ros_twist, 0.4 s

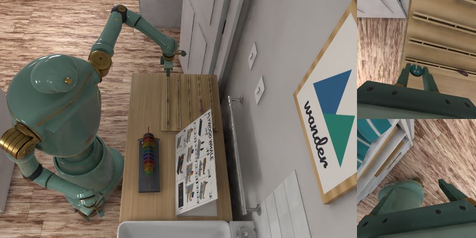R 320 -221 610, 0 0 -100, 0 -100 0, 110. L 256 582 877, 1 0 -100, 53 -85 1, 31. Base. Camera 842 -410 2200, -24 48 -85, 85 52 5

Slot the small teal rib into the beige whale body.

right_twist: {linear: {x: 0.000, y: 0.000, z: 0.000}, angular: {x: 0.00, y: 0.00, z: 0.00}}
right_gripper: {position: 0.110}
left_twist: {linear: {x: 0.018, y: -0.035, z: 0.191}, angular: {x: 0.02, y: 0.01, z: -0.09}}
left_gripper: {position: 0.023}
cmd_vel: {linear: {x: 0.000, y: 0.000}, angular: {z: 0.000}}
